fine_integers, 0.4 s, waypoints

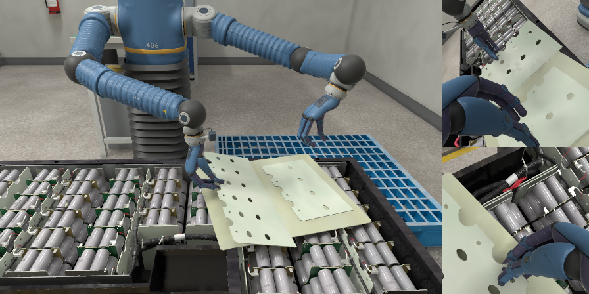R 859 304 676, -4 68 -74, 30 -69 -65, 0, tips 16 35 144, 22 50 143, 6 48 142, -10 46 139. L 782 626 787, -4 19 -98, -20 96 19, 34, tips 15 -17 144, 23 -66 143, 6 -66 142, -10 -67 137. Camera 1668 282 1254, -87 3 -49, 3 100 1
85919,30382,67606,-23687,-3869,-924,0,1550,3522,14392,2214,5022,14259,559,4806,14220,-1038,4603,13854,78195,62641,78725,3222,-30945,-2997,3420,1479,-1662,14449,2252,-6575,14253,615,-6589,14216,-1011,-6722,13728

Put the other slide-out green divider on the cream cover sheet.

86019,29752,65656,-23955,-3897,-887,1,1559,5995,13985,1899,3101,13249,532,4281,13945,-1015,3979,13529,78175,62550,78578,3208,-30937,-2999,3452,1457,-1623,14461,2280,-6634,14202,617,-6583,14218,-1008,-6718,13732
